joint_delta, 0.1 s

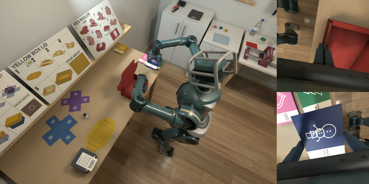R joints 104 53 -100 99 -82 90 -44, 472 -268 932, 1 -1 -100, -100 1 -1, 106. L joints 108 19 -117 98 -75 68 -19, 440 53 856, -1 0 -100, 100 -1 -1, 3. Torso joints 316. Base. Camera 168 716 1957, 22 -51 -83, -88 -48 6

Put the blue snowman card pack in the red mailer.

R500500500500500500500496 L500500500500500500500540 B500500500
